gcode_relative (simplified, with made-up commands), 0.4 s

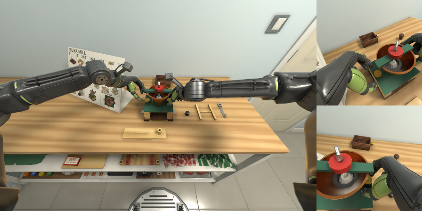R 533 -63 97, 16 44 -89, 94 -33 0, 39, tips 15 19 124, 23 74 125, 6 73 125, -10 40 66, -22 39 59. L 528 87 137, -9 -44 -90, -99 17 1, 41, tips 15 -19 124, 24 -74 125, 6 -76 125, -10 -40 66, -21 -39 60. Base. Head 0 46. Camera 104 0 498, 70 0 -72, 0 -100 0

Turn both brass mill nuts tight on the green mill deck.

T1 G91 G1 X0.8 Y-2.2 Z0.0 A0.2 B0.1 C16.4 S40.1
T1 M100 (middle) 0.0 1.1 0.4
T2 G91 G1 X-18.5 Y24.2 Z22.6 A6.1 B-1.2 C-13.0 S40.2
